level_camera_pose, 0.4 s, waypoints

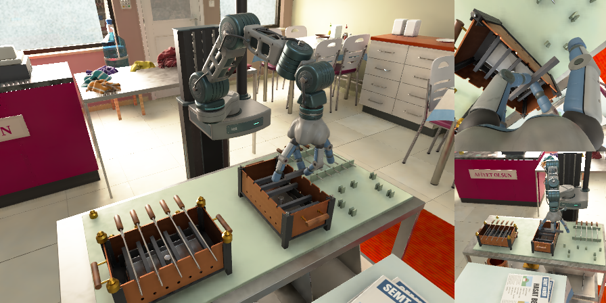R 207 460 719, 0 100 0, 45 0 -89, 4, tips 0 -11 157, 98 0 156, 0 12 157, -98 0 156. Base. Camera 623, -2 49 87, 100 3 0
R552615430500600500545500411004t500500500i500500500m500500500r500500500 B500500500

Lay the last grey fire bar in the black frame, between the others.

R538616424500600500544500410000t500514492m500478487
